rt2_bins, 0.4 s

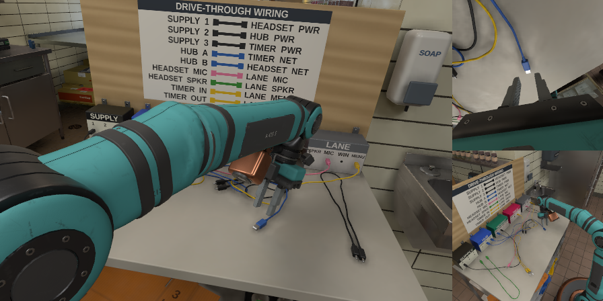R 508 -412 61, -19 27 -94, -81 -59 -1, 30. Base. Camera -28 -227 490, 88 -14 -46, -12 -99 6

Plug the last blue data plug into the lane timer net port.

0 128 128 123 128 128 128 186 128 128 128
